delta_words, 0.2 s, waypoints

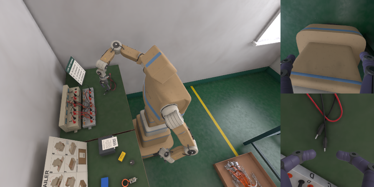R -324 1020 831, -2 100 -3, 80 -1 -59, 36, tips 0 -29 130, 0 24 131. L 238 1388 324, 6 96 26, -93 15 -33, 126, tips 0 75 146, 0 -74 147. Base. Camera 1890, 2 80 61, 100 -2 0

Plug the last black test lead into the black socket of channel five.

R left 8 down 18 near 3 cw 1 tipleft 1 close 8t500505499i500495499 L right 0 tipaway 0 B500500500
